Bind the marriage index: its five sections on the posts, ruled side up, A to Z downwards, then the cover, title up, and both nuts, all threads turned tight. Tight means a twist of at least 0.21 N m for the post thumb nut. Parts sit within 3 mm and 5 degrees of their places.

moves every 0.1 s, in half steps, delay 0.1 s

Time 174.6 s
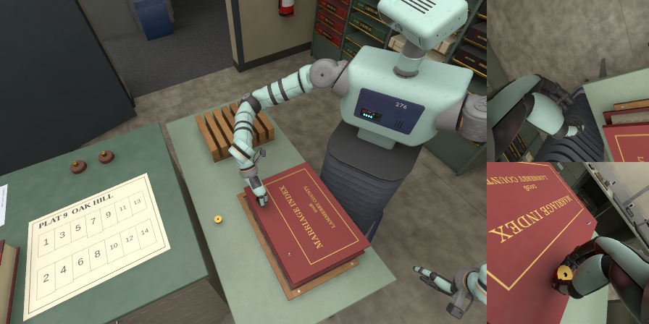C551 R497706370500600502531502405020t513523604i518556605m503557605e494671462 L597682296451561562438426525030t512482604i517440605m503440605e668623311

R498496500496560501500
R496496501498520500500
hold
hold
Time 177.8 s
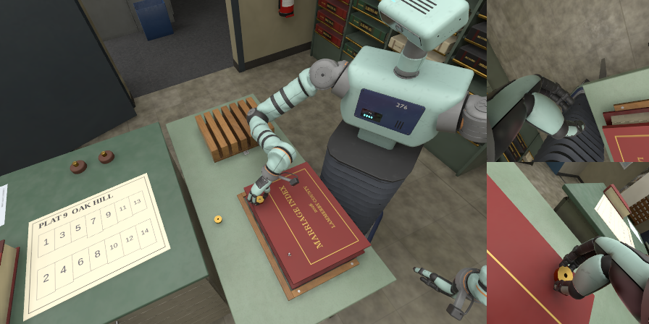C551 R497706369500600500410500457020t511523604i520553605m504557605e500681452 L597682296451561562438426525030t512482604i517440605m503440605e669623311

R496498507502538500500
R496496509500514502500
Rt510528488
hold
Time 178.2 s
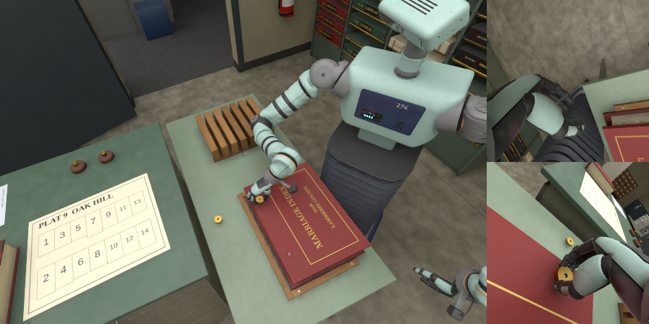C551 R497706369500600499402500478020t510523604i520553604m504558605e503684445 L597682295451561562438426524030t512482604i517440605m503440605e669623311

R497496511502504500500
R497498511502520500500e503500481
R496498509502534500500e497488470
R501496504502538500500e458424465
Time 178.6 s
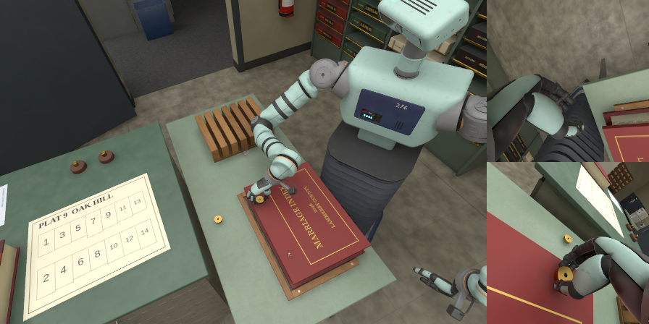C551 R497706369500600499401500488020t511523604i520553604m504558605e503684444 L597682295451561562438426524030t512482604i517440605m503440605e669623311

R498496509502530501500t511528488i497484494m500486494e442394473
R495496514502516500500e468436487
R495496512
Rt497524490i497487495m501488496
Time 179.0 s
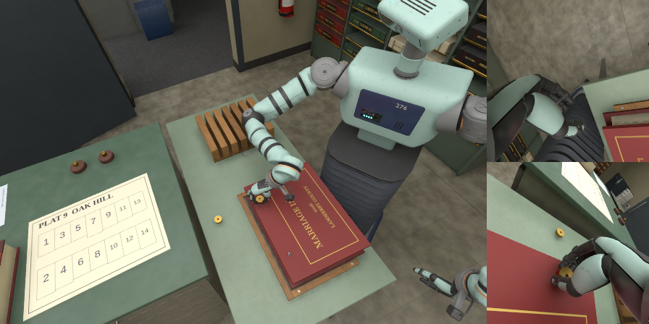C551 R497706369500600500400500504014t520527603i519550604m503557605e495670439 L597682295451561562438426524030t512482604i517440605m503440605e669623311

Rt494519492
Rt493510496i498488495m501489497e490474494
Re477438491
Rt493511495m501488496e476416485
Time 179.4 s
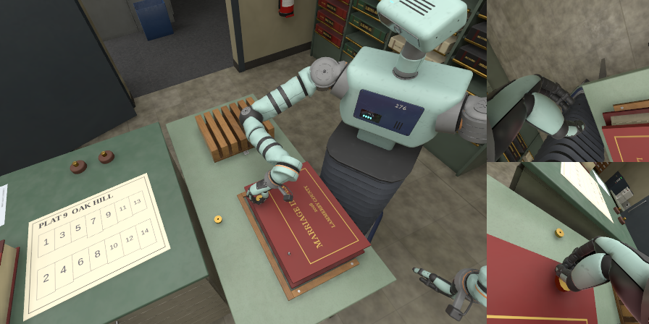C551 R496706369500600500400500505000t523541598i517547603m503554605e494667439 L597682295451561562438426524030t512482604i517440605m503440605e669623311

Ri500488495e480412484
Re487414481
Re494414475
Rt493512495i498486494m500487496e501414471
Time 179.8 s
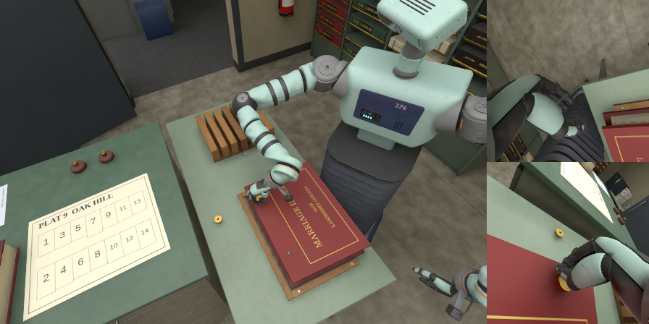C551 R496706369499600500400499505000t523542599i519546604m504553605e490648436 L597682295451561562438426524030t512482604i517440605m503440605e669623311

R507496511e507418469
Rt493512494m500487495e514420466
Re520422464
Re529422458
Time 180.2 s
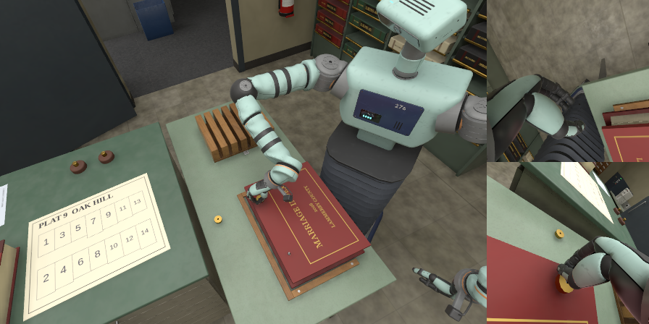C551 R496706368499600499400499505000t521544599i515546604m504551606e491630429 L596682295451561562438426524030t512482604i517440605m503440605e669623311

R510496516502514500500e535434450
R514500515503534497500e566420418 Le493506498
R512498516503546497500t496511494i502484493m500487495e604404394
R508494517502534500500e579442427
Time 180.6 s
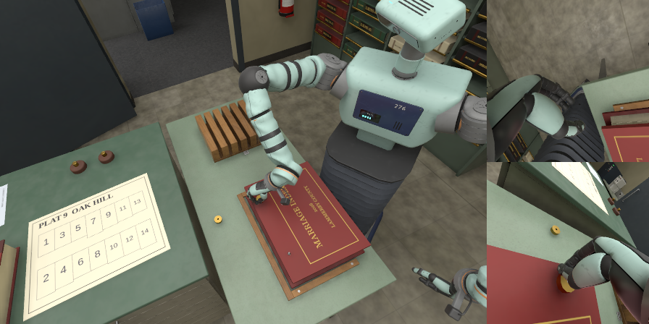C551 R495707368500600500402500520000t521544598i515546604m504553606e500612417 L596682295451561562437426524030t512482604i517440605m503440605e669623311

R510494516e534484469
R510496516502504500500t495512493e508502490
Rt495513493i500484492m501484493e504504493
hold
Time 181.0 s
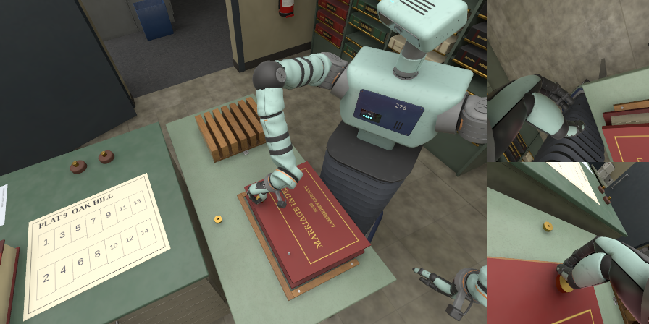C551 R495706369499600499405499530000t522543599i517546604m503553607e511604408 L597682296451561562438426525030t512482604i517440605m503440605e669623311

hold
hold
hold
R504496501500500500500i498483492
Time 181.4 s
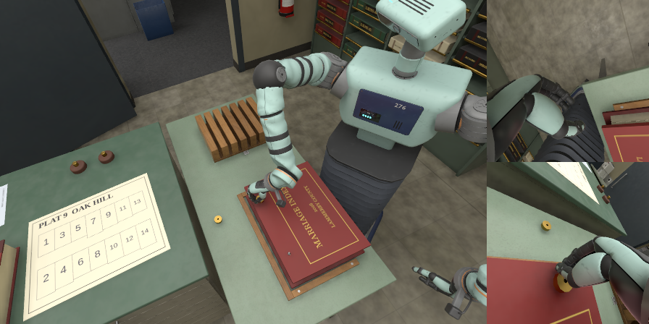C551 R495706370499600500405499530000t524544599i518546604m505551606e511603408 L596682296451562562438426525030t512482604i517440605m503440605e669623311

hold
hold
R507496502
hold
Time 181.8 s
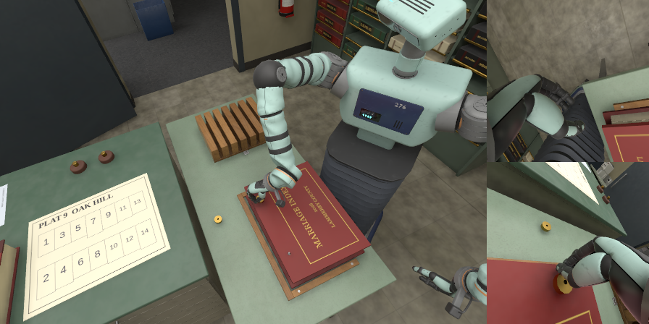C551 R494706370499600499405499530000t523544599i517545604m505549606e511604408 L596682296451562562438426525030t512482604i517440605m503440605e669623311

R509492502t493507497i500489495m499490496
R509488502t492502499i500492497m499492497
R509482502t491499501i500494498m499494497
R508474500t491497501i499495498m500494497
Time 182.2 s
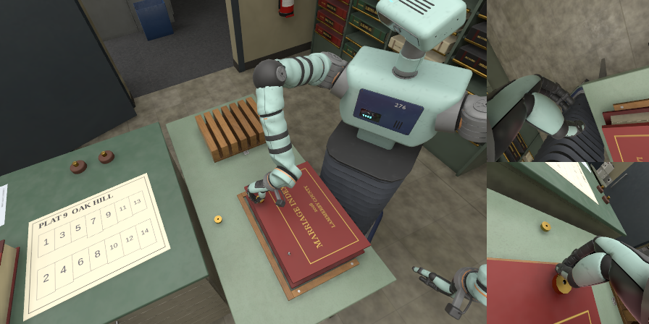C551 R495705370499600499405499530000t523543600i518545604m503549606e511603408 L596682296451562562438426525030t512482604i517440605m503440605e669623311

R509474502t493495502i500498499m500496498
R505482503t494488503i500506501m500504500
R502492501502478500500t494479504i501514501m500514501e473510525
R500498502502438500500t495479503i500515501m500516501e430536569
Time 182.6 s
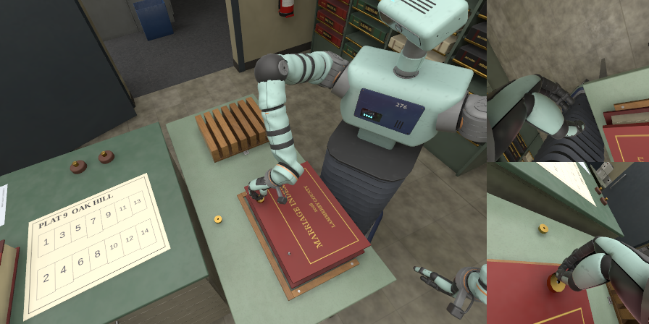C551 R496701370499600500404499528001t516535603i518548605m503549605e511601410 L597682296451561562438426525030t512482604i517440605m503440605e669623311

R499500502500410500500i500512500e410558603
R495498505498404500500t499492500
R497496505498404500500
R503496503500402500500
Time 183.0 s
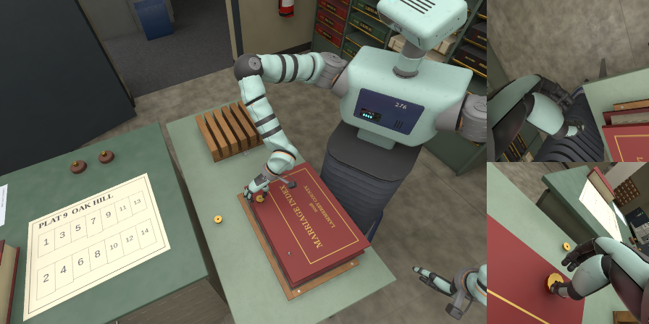C551 R495702370499600500407499464033t513517605i518562605m503562606e496609428 L597682296451561562438426525030t512482604i517440605m503440605e669623311

R503496503500400500500
R501496504500400498500
R501498504500402498500e501484537
R500500502500402498500
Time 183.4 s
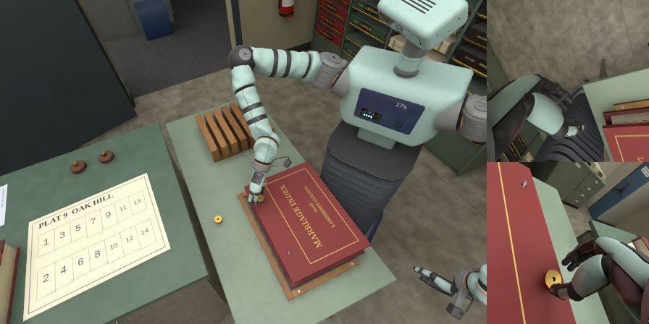C551 R496701370499600501457500410034t513516605i518562605m503562606e490612446 L597682296451561562438426525030t512482604i517440605m503440605e668623311

R500496500500420500500
R498492499498452500500
R500492498498474499500
R500496502500480500500
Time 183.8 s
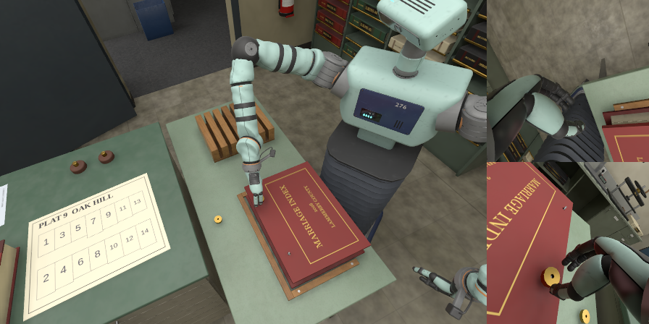C551 R495701370499600499506500400034t513516605i518562605m503562606e495603442 L597682296451561562438426525030t512482604i517440605m503440605e668623310

R501498506500480500500e499506494
R500498506502480500500
R499498504502482500500
R500496500500482500500e497510495
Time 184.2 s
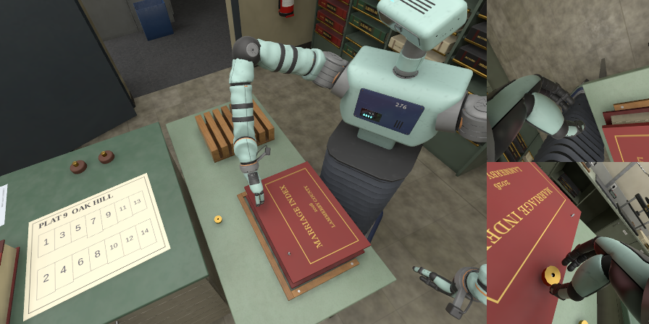C551 R495701370499600499522500402034t513516605i518562605m503562606e495602440 L597682296451562562438426525030t512482604i517440605m503440605e668623311

R502498501500480500500
R500498502500480500500
R502496501500460500500e491524496
R502496500500428500500e481548499
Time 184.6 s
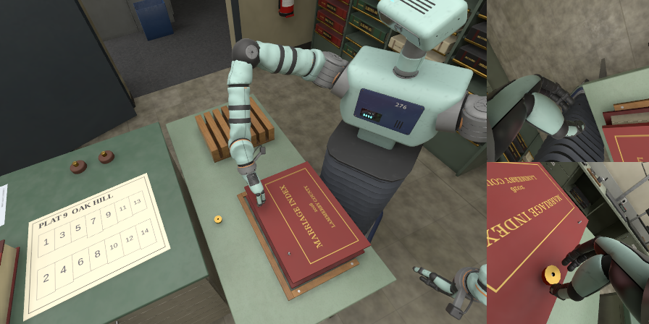C551 R496701370500600499538500408034t513516605i518562605m503562606e495603439 L597682296451561562438426525030t512482604i517440605m503440605e668623311

R505500503500436500500e483548496
R512502505502470500500
R516504504e495516497
R511506503500500498500e493518506
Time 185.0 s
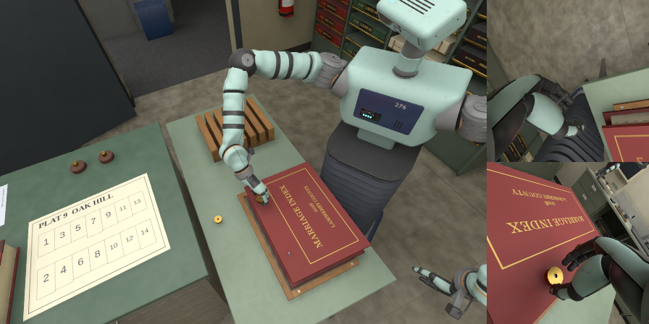C551 R497702370500600500569500427034t513516605i518562605m503562606e492610439 L597682296451562562438426525030t512482604i517440605m503440605e668623311

R503510503e494520500
R500512502e495518497
R500510500e495518497
R500506502
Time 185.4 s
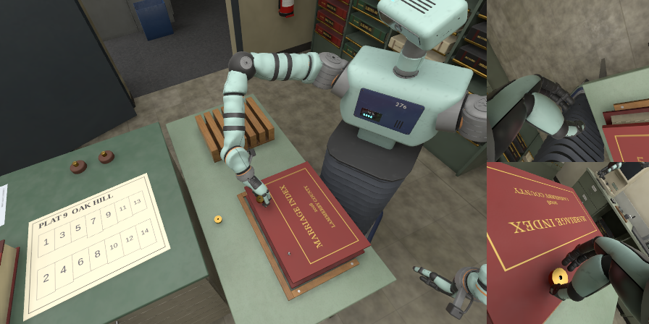C551 R498705370501600500568500427034t513516605i518562605m503562606e491614440 L597682296451561562438426525030t512482604i517440605m503440605e669623311

R502500501
hold
hold
hold
R501498506
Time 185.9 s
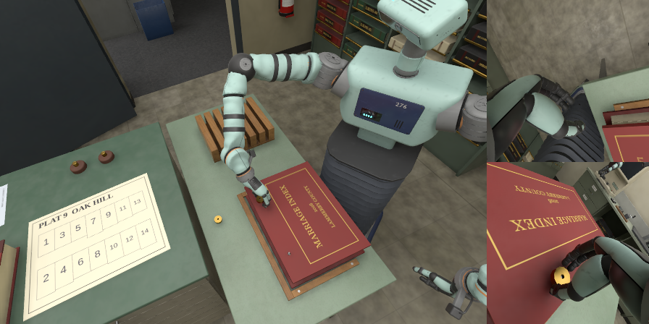C551 R498706370501600500568500427035t512516605i518562605m503562606e490615440 L597682296451561562438426525030t512482604i517440605m503440605e668623311

R500498508t500501500i500497500m500496500
Ri500495500m500494500
hold
Ri500495500m500494500
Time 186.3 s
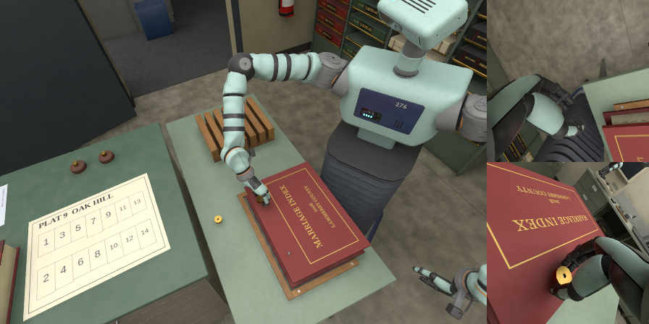C551 R498706371501600500568500427031t512516605i518560605m503559606e490615441 L597682296451561562438426525030t512482604i517440605m503440605e668623311

Ri500495500m500494500
Ri500495500m500499499
Rt500502500i500499500m500498499
R501498504t501510498i500495498m501496498
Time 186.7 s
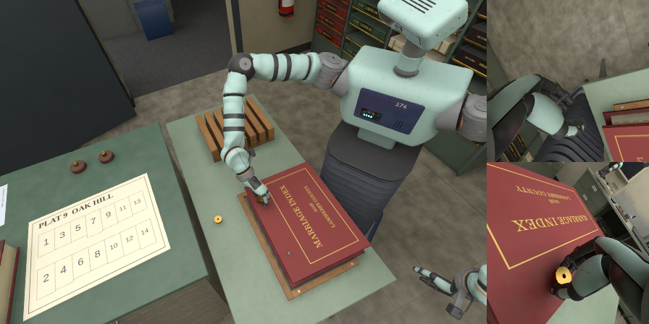C551 R498706371501600500568500427026t513516605i518555606m503555606e490615441 L597682296451561562438426525030t512482604i517440605m503440605e668623311

Rt502520495i499489496m501492497
Rt503529490i499482493m501489496
R500498502500508500500m500489495
R502496501500544500500t503528490i499481493m500488495
R502496501500576502500
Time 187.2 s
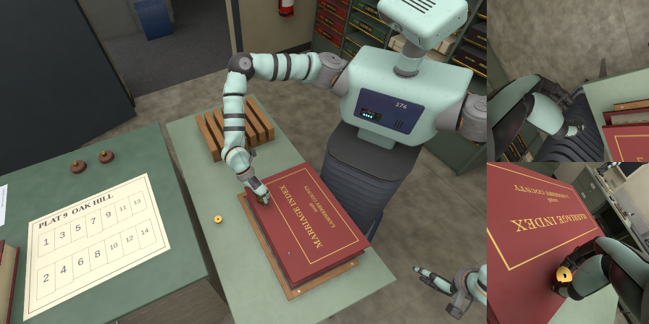C551 R498706371501600500562500422022t512520604i517554605m503554605e490615441 L597682296451561562438426525030t512482604i517440605m503440605e668623311

R499496502500556502500m501488495
R494496501500520500500i500484494m501487495
hold
R492496502498502500500
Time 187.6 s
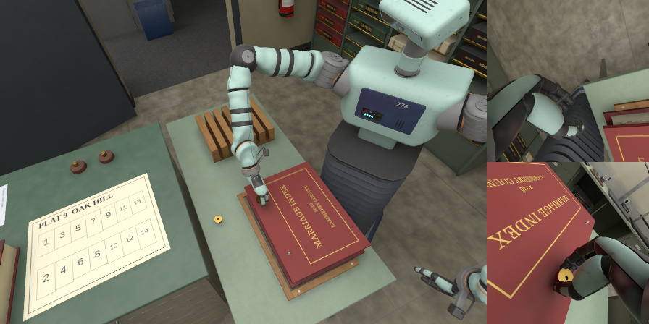C551 R499706371501600501535500406020t511521604i517551605m503555605e492610443 L597682296451561562438426525030t512482604i517440605m503440605e668623311

hold
hold
R494498501500530500500
R494498500500554500500
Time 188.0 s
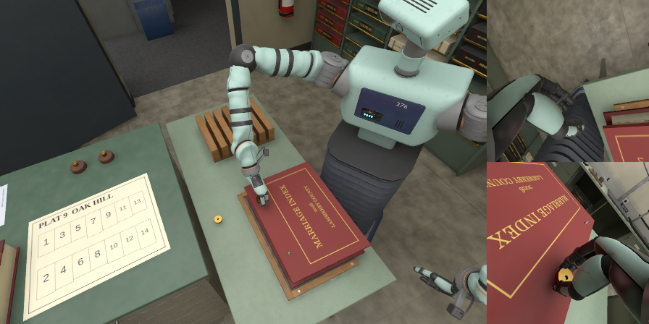C551 R499706371501600500531500405019t511522604i517551605m503556606e491610443 L597682296451561562438426525030t512482604i517440605m503440605e668623311

R494496501500538502500t507526491i500486494m500485494
R492496502500514502500
Rt511526490m500484493
hold
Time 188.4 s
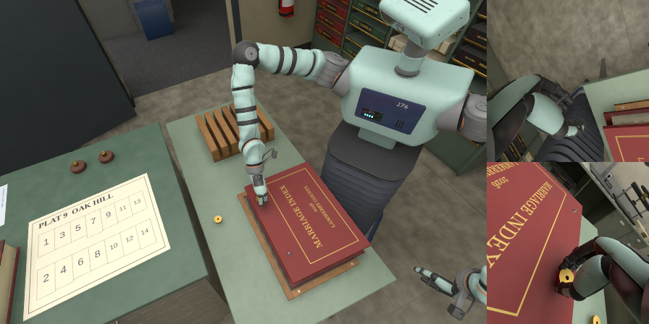C551 R499706371501600500510500400019t507522604i519549604m503556606e494605440 L597682296451561562438426524030t512482604i517440605m503440605e668623311

R499498504500500500500
Rt511527490i498488495
hold
hold
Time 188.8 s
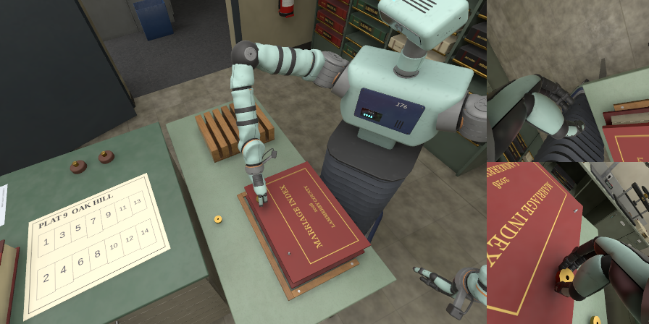C551 R499706371501600500511500401019t508522604i518550604m503557606e494605440 L597682296451561562438426525030t512482604i517440605m503440605e668623311

R500498502500500500500t512526490m501483493
hold
hold
hold
R500496502500500500500t512527489m499483492
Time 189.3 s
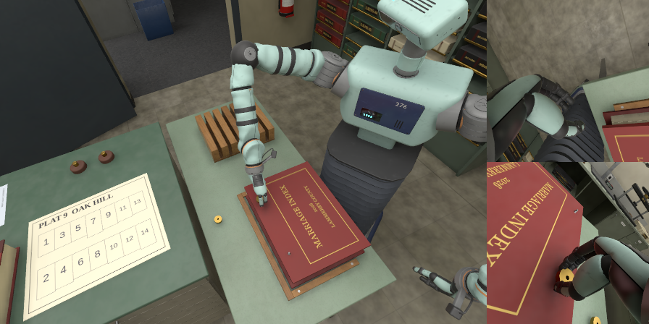C551 R499706371501600500511500401019t510522604i518550604m505556606e494605440 L597682296451561562438426525030t512482604i517440605m503440605e668623311

Rt500517493m499483492
Rt495510496i499487494m500486495
hold
Ri500488495m502487496
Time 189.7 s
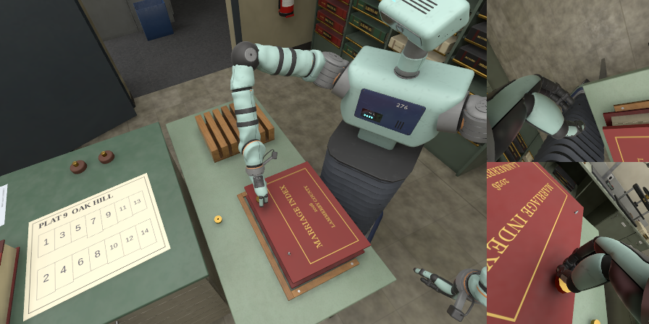C551 R500706370501600501512500401000t521541598i517545603m502552605e494605440 L597682295451561562438426524030t512482604i517440605m503440605e669623311

Ri501487495m501486495
R494498510i501486494m501485494
Rt496508495m500484494
hold
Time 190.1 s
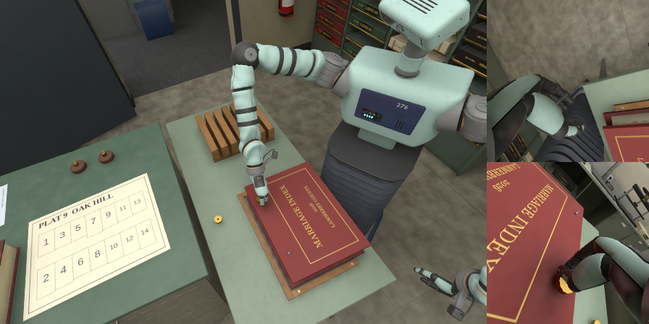C551 R500706370501600500512500401000t520542598i514546603m504551606e494605440 L597682295451561562438426524030t512482604i517440605m503440605e669623311

Rt496502498i502490496m500490495
Rt495487503i503504501m501500497
Rt494475506i502515503m501510499
Rt494473506i501519503m501511499
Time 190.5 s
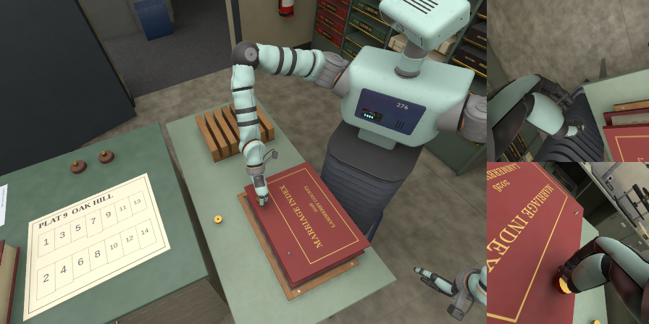C551 R500706370501600500512500401000t520541597i515548604m502553606e494605440 L597682295451561562438426525030t512482604i517440605m503440605e668623311

Rt491469506i502515501m501510499
Rt491476503i501507500
Rt497494501i501501500m500501500
Rt500502500
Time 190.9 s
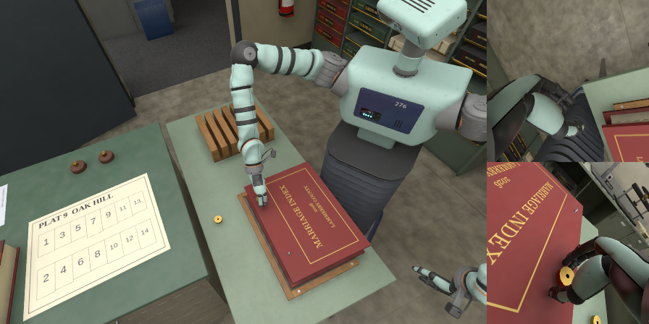C551 R499706371501600500511500401042t512510604i517564606m503564605e494605440 L596682296451562562438426525030t512482604i517440605m503440605e668623311

Rt501506500i500499500
Rt501505500
Ri501499499
hold
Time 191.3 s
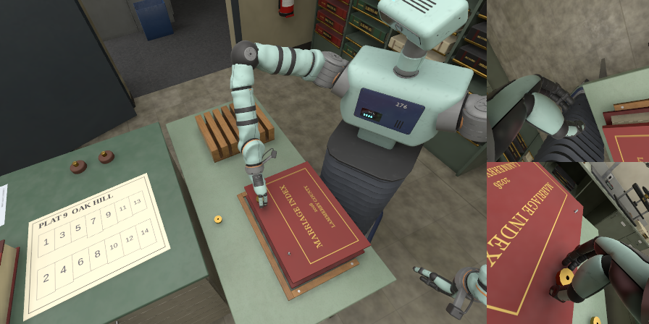C551 R499706371501600500511500401036t512515604i517563606m503563605e494605440 L597682296451561562438426525030t512482604i517440605m503440605e668623311

hold
R496492501500502500500
R492486502500504502500t500497500i500503500m500503500
R490478500t500495500i500505500m500505500
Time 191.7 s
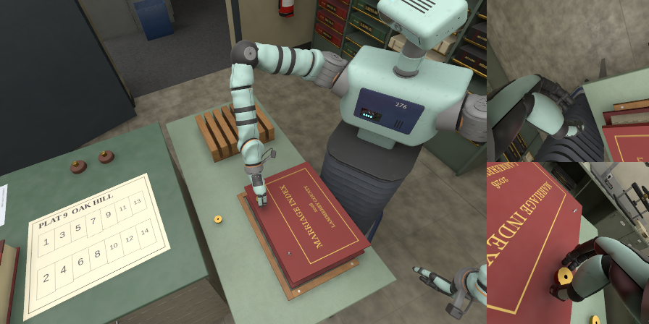C551 R498705371501600500510500401035t513516604i518563605m503563605e494605440 L597682296451561562438426525030t512482604i517440605m503440605e668623311

R487470497500496500500
R475460492498490500500
R466456488498486500500
R464458486500484500500
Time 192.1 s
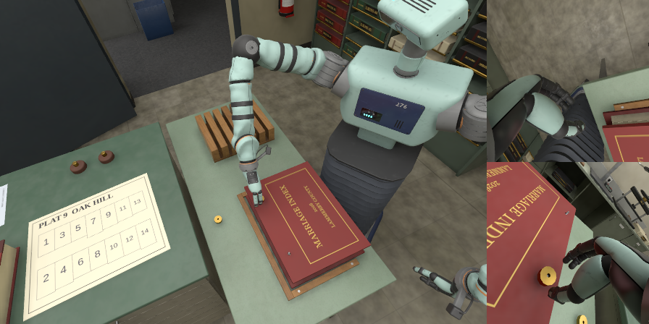C551 R494698369500600500515500401044t512511604i518567605m503568605e495602442 L597682296451561562438426525030t512482604i517440605m503440605e668623311

R466462488500484500500
R475472490500488500500e495510503
R484480494500494500500e494512501
R492488500
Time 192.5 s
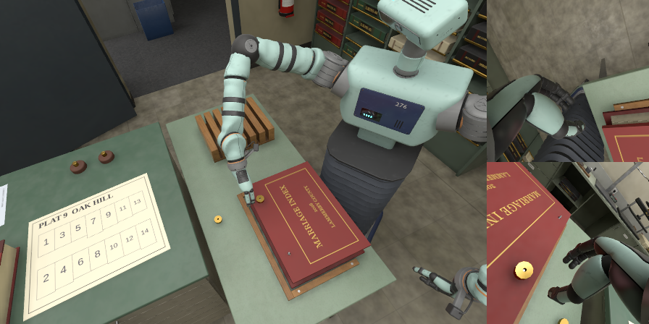C551 R487692366501600500525500403044t512511604i518567605m503568605e495602443 L597682296451561562438426525030t512482604i517440605m503440605e668623311

R499496502500498500500
hold
hold
hold
R502494493496500501500
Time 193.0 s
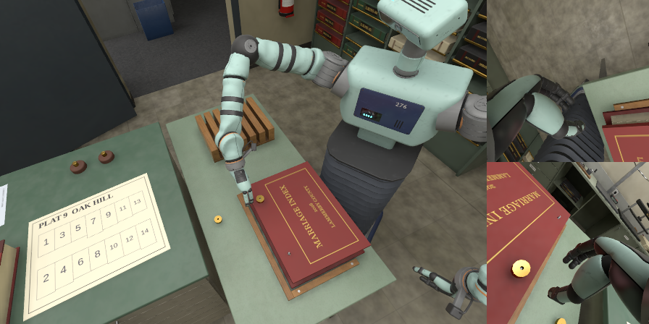C551 R486691366501600500526500403044t512511604i518567605m503568605e494602444 L597682296451561562438426525030t512482604i517440605m503440605e668623311

R502490473488500503500
R500484449477500508500e493520489
R498476426466500511500e490530486
R492468409458504513500e488540484
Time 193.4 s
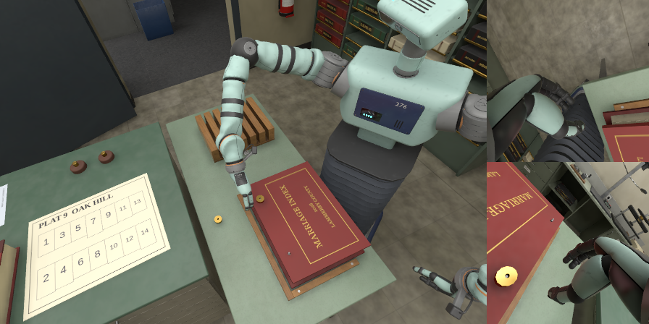C551 R486689359498600491526492404044t512511604i518567605m503568605e494604442 L597682296451562562438426525030t512482604i517440605m503440605e668623311

R478462402455514517500e484556483
R461458409458524521500e482564486
R442462426464532521500
R426472450476540518500e484584500
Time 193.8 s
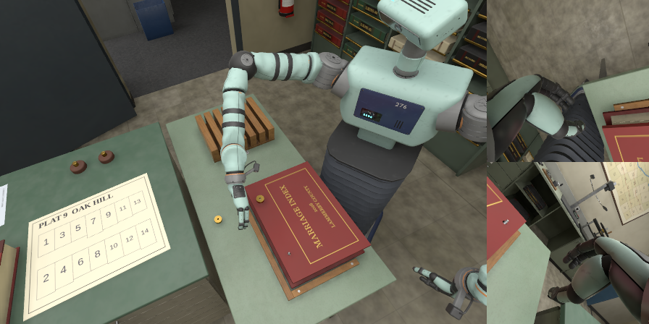C551 R481682338484591463520466408045t513511604i518567605m503568605e491614439 L597682296451561562438426525030t512482604i517440605m503440605e668623311

R416492484490546511500e483594506
R412520518509548502500e488594509
R423540546523540494500e493590512
R440558566531528484500e497586519
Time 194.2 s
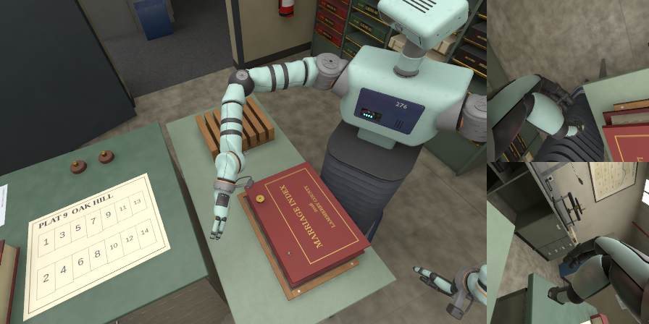C551 R462681332465587465493461408045t513511604i518567605m503568605e488631439 L597682296451561562438426525030t512482604i517440605m503440605e669623311

R462564578533516475500e499578523
R482560579532502470500e503568522
R498552575525492467500e505558521
R508540566517486469500e507548521
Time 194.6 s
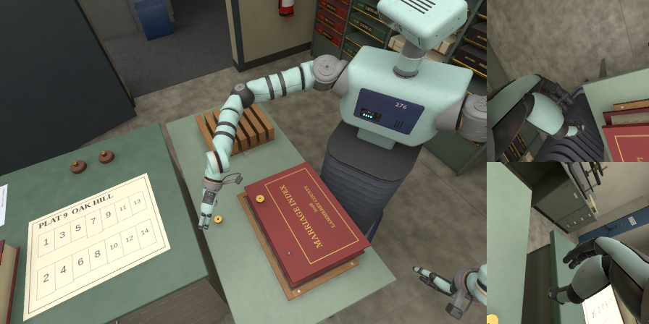C551 R453695349478597492477487403045t513511604i518567605m503568605e488647445 L597682296451562562438426525030t512482604i517440605m503440605e669623311

R511526553510484475500e508540517
R510516539506488482500e507528511
R506508523501492489500
R504500509
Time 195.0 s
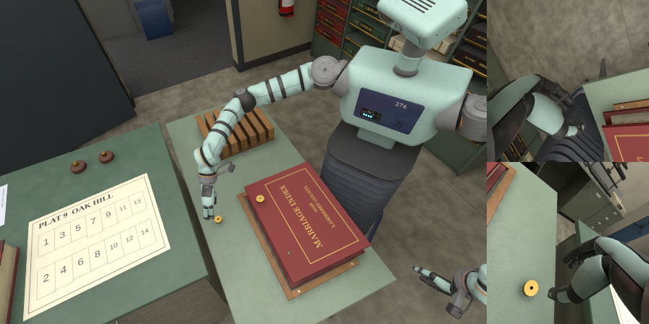C551 R455702361498600500486500401045t513511604i518567605m503568605e489656450 L597682296451562562438426525030t512482604i517440605m503440605e668623311

R503498503
hold
R502496501
R502496501
R502502501
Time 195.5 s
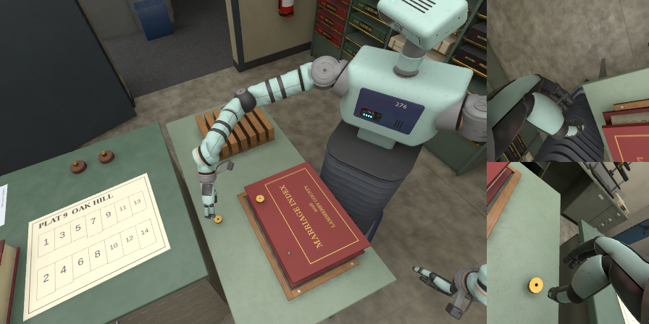C551 R456703362500600500488500401045t513511604i518567605m503568605e489656451 L597682296451561562438426525030t512482604i517440605m503440605e668623311

R502510501
R502522501
R502534501
R504542501
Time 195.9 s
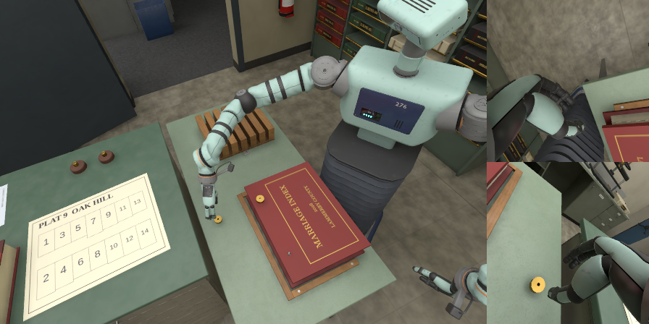C551 R456706362500600500488500401045t513511604i518567605m503568605e489658451 L597682296451561562438426525030t512482604i517440605m503440605e668623311

R504548501
R502550501500500500500
R504544501
R502536501
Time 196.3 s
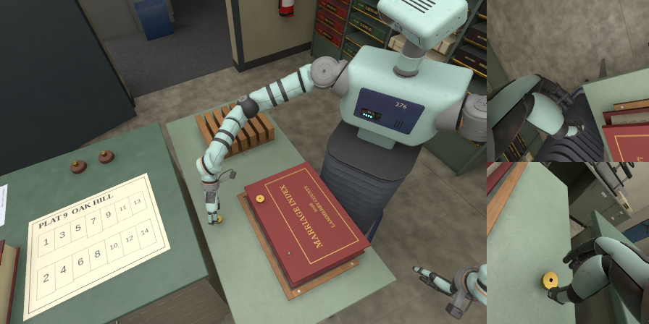C551 R456717362500600500488500401045t513511604i518567605m503568605e491664449 L597682296451562562438426525030t512482604i517440605m503440605e668623311

R502528501
R502516501
R502508501
hold
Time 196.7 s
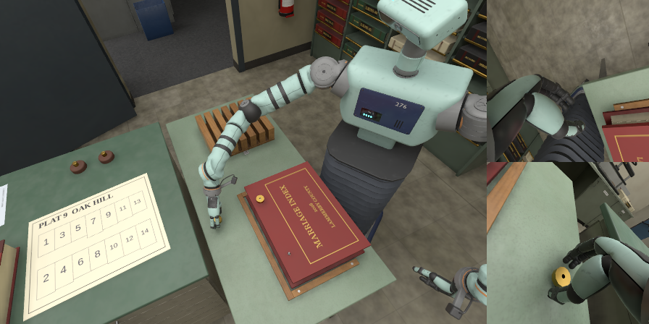C551 R456724362500600500488500401045t513511604i518567605m503568605e493667448 L597682296451562562438426525030t512482604i517440605m503440605e668623311

hold
Rt500502500i500498500m500498500
Rt500506500i500495500m500495500
hold
Rt500505500i500495500m500495500
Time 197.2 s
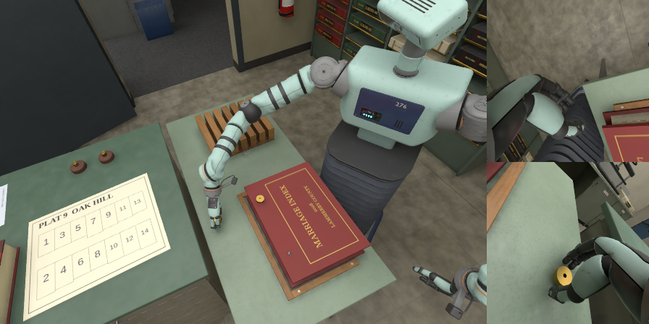C551 R456725362500600500488500401039t513514604i518565605m503565605e493667448 L597682296451561562438426525030t512482604i517440605m503440605e668623311

Rt500504500i500495500m500495500
Rt500503500i500495500m500495500
Rt500503500i500495500m500495500
Rt500504500i500495500m500495500
